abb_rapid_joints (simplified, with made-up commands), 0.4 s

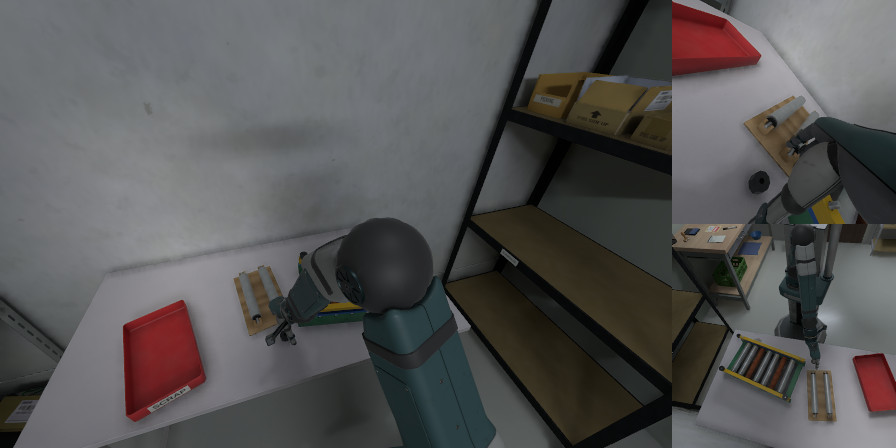R joints -32 26 125 -8 0, 479 278 63, 0 0 -100, 85 53 0, 71, tips 15 -12 123, 16 105 124, 7 44 74. Torso joints 543. Base. Head -5 37. Camera 27 165 760, 80 -8 -60, -9 -100 0
MoveAbsJ [-31.8,26.4,124.6,-8.0,-0.2], v10, fine, tool0;
g_MoveTo 71.4;
Set_thumb [15.3,-11.9,123.1];
Set_index [15.5,105.5,123.8];
Set_middle [6.7,43.6,74.1];
Set_torso [543.0];
Set_base [0.0,0.0,0.0];
Set_head [-5.4,36.6];

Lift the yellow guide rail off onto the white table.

MoveAbsJ [-30.0,22.0,125.9,-4.8,-0.3], v80, fine, tool0;
g_MoveTo 45.6;
Set_thumb [15.4,5.4,121.6];
Set_index [15.5,85.4,117.4];
Set_middle [6.7,43.6,74.2];
Set_base [0.1,0.0,0.0];
